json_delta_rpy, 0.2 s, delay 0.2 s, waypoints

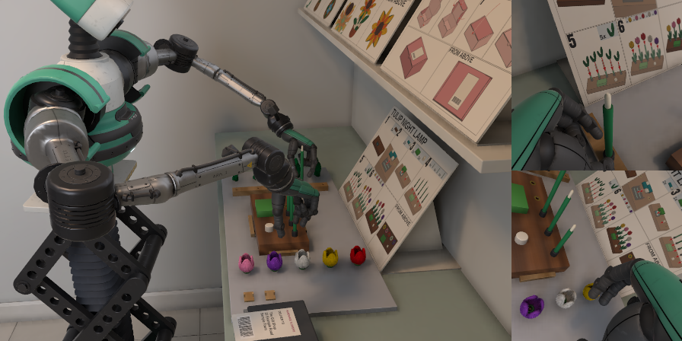R 472 -188 155, 0 0 -100, 61 79 0, 47, tips 15 16 125, 24 77 125, 6 78 126, -10 40 66, -21 39 59. L 515 282 64, -3 -53 -85, -100 5 0, 12, tips 15 -28 124, 16 -66 125, 7 -43 74, -10 -40 66, -21 -39 59. Base. Camera 456 -1187 723, -5 91 -40, 100 4 -2

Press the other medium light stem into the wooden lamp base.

{"right": {"position": {"x": -0.7, "y": -0.1, "z": -0.1}, "thumb": {"thumb_x": 0.7, "thumb_y": -0.4, "thumb_z": -0.1}, "index": {"index_x": 0.2, "index_y": -0.4, "index_z": -0.1}, "middle": {"middle_x": 0.0, "middle_y": 0.6, "middle_z": -0.1}, "ring": {"ring_x": -0.1, "ring_y": 0.0, "ring_z": -0.2}, "little": {"little_x": 0.1, "little_y": 0.7, "little_z": -0.8}}, "left": {"position": {"x": 0.0, "y": -6.8, "z": -9.4}, "thumb": {"thumb_x": 0.4, "thumb_y": 0.3, "thumb_z": 0.0}, "index": {"index_x": -0.5, "index_y": 0.7, "index_z": -0.1}, "middle": {"middle_x": 0.0, "middle_y": -0.1, "middle_z": 0.2}, "ring": {"ring_x": 0.0, "ring_y": 0.0, "ring_z": 0.1}, "little": {"little_x": 0.1, "little_y": -0.2, "little_z": -0.4}}, "base": {"forward": 0.1, "left": -0.3, "turn_left": 0.0}}
